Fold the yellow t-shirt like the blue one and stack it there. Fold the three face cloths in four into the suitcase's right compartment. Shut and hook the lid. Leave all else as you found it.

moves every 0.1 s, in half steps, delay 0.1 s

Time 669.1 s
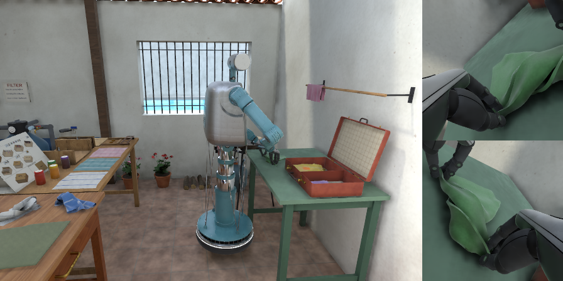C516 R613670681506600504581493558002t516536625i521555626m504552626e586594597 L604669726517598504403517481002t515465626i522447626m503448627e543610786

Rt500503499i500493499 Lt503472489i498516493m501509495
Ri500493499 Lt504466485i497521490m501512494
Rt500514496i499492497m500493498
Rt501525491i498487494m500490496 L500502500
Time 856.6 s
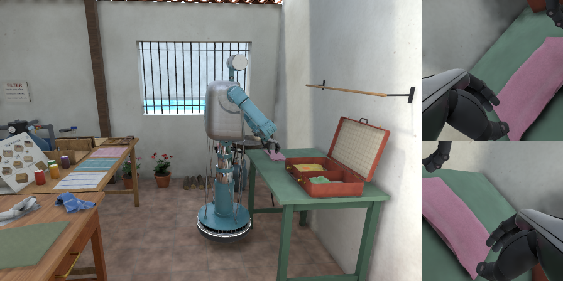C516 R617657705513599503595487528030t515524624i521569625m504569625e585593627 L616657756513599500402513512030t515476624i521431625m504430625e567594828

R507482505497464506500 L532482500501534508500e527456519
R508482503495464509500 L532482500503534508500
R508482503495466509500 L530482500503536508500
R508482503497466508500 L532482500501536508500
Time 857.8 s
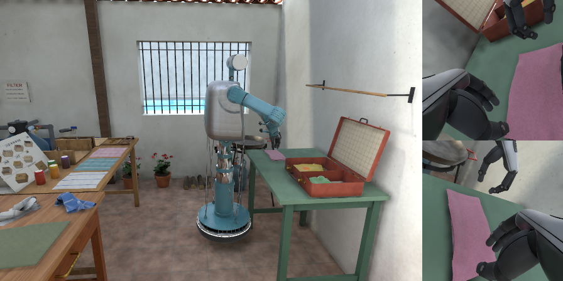C516 R620649707500600500565500576030t515524624i521569625m504569625e596571621 L631649756500600499424500565030t515476624i521431625m504430625e583571832

R497504510498486500500t500491500i500509500m500509500 L507506491502514500500t500508500i500491500m500492500
R493510521498472500500t500486500i500514500m500514500 L512510480502528500500t500514500i500486500m500487500
R491512527500466500500t500484500i500516500m500515500 L513512476500534500500t500516500i500485500m500485500e540468469
R491512527500464502500 L515510476500536500500m500489500
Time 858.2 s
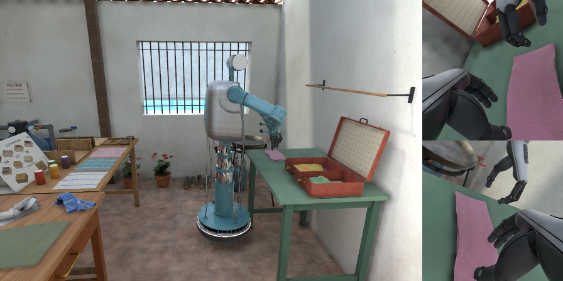C516 R619650710500600500554500584052t515514624i521581625m504581625e598570623 L632650753500600500433500575051t515486625i521419625m504420625e586569829

R491510527500464502500i500505500 L515508478500536500500i500495500
R491510527500464500500m500502500 L516508480500534500500e543458452
R491510525500466500500 L518510480500532500500e531482456
R491510525500468502500 L515510478502532500500e512516470
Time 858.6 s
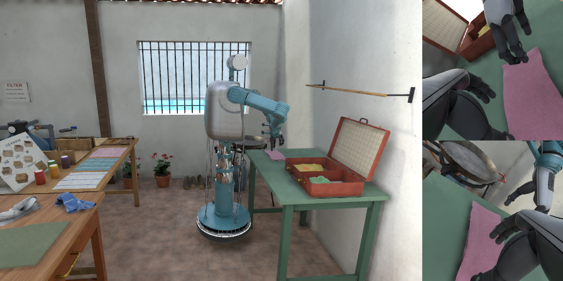C516 R617652716500600500530500595068t515505624i521588625m504588625e604565631 L635652749500600500454500589068t515495624i521412625m504412625e595560820

R494520537500468502500 L510518465500534500500e502548469
R498532549500466500500 L502532451500534500500
R502530546500472500500 L498532452500528500500
R502520532500480500500 L500522464500520500500
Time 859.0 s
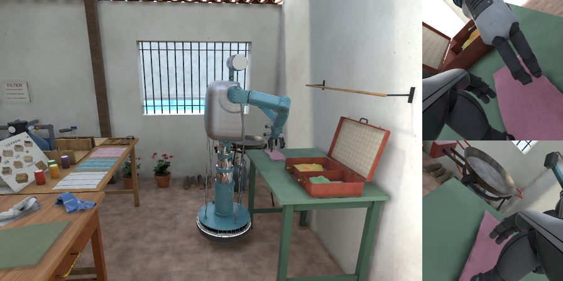C516 R616657724499600500506500600068t515505624i521588625m504588625e612558647 L637657740500600501477499597068t515495624i521412625m504412625e597568812

R501516524500486500500 L499516472500516498500
R501514524500488500500 L499516476500514498500
R501516524500486500500e498504547 L499516476500514500500
R500528516500490500500e495526523 L500528484500510500500
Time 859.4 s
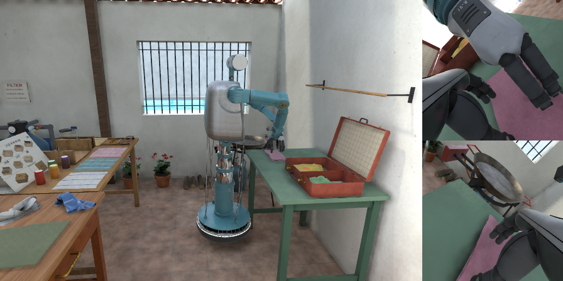C516 R617661730499600500495500600068t515505624i521588625m504588625e614554665 L637661734501600501488499599068t515495624i521412625m504412625e597575805

R499548506e492546513 L499548492
R498542500e493540507 L500542498
R500518500e496518500
R500504500e500504498
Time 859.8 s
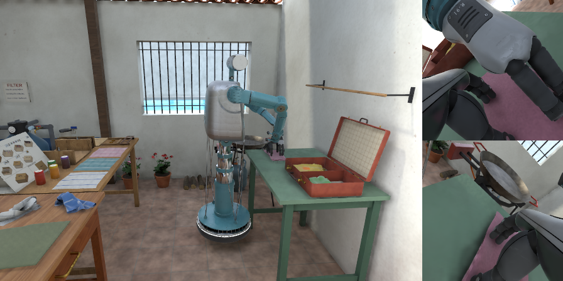C516 R617668731499600500492500600068t515505624i521588625m504588625e613560669 L637668733500600501492499600068t515495624i521412625m504412625e595581799

Re500500498 L500500500
R500500500
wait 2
R500502500 L500502500
R500504500 L500504500
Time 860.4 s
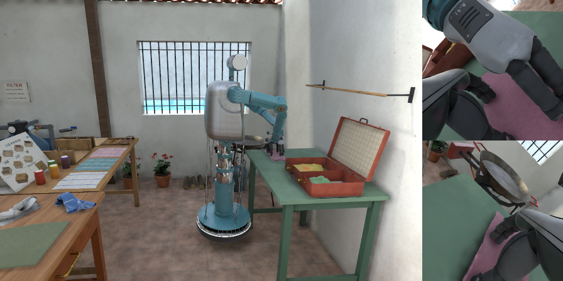C516 R617668731499600500492500600068t515505624i521588625m504588625e613561668 L637668733501600501491499600068t515495624i521412625m504412625e595581799

R500506500 L500504500
R500506500
R500508500 L500504500
hold
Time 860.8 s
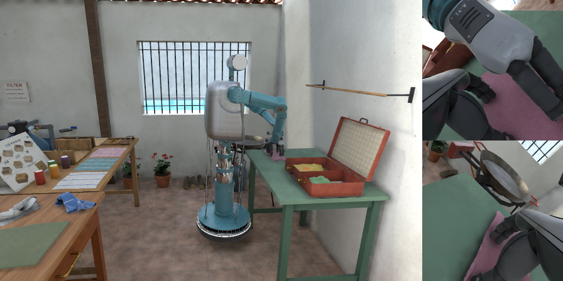C516 R617669731499600500492500600068t515505624i521588625m504588625e613562669 L637669733501600501491499600068t515495624i521412625m504412625e595582799

L500504500
Rt501500500
Rm500501500 L500504500
hold
hold
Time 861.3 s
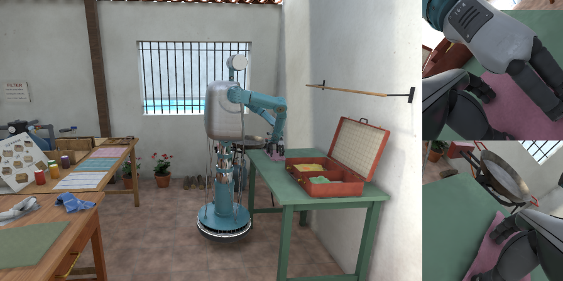C516 R617669731500600500492500600067t515506624i521588625m504588625e613562669 L637669733501600500491500600068t515495624i521412625m504412625e595582798

Rt501502500i500499500m500499500 Lt500498500i500501500m500501500
Rt500505500i500495500m500495500 Lt500494500i500505500m500505500
Rt500505500
Rt500505500i500495500m500495500 L500504502t500495500i500505500m500505500
R500506498t500505500i500495500m500495500 Lt500495500i500505500m500505500
Rt500505500i500495500m500495500 Li500505500m500505500
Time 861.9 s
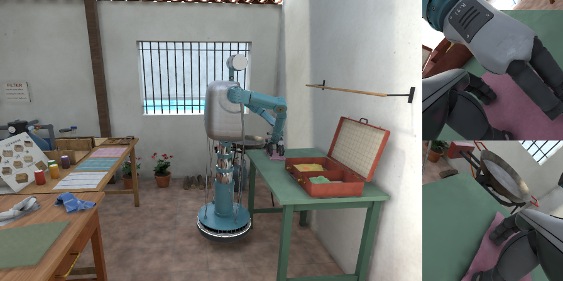C516 R617670731500600500492500600059t515509624i521584625m504584625e613562669 L637669733501600500492500600059t515490624i521416625m504416625e595583798

Rt500505500i500495500m500495500 L500506502t500496500i500505500m500505500
Rt500505500i500495500m500495500 Lt500496500i500505500m500505500
Ri500495500m500495500 Lt500496500i500505500m500505500
R500506498t501504500i500495500m500495500 Lt500496500i500505500m500504500
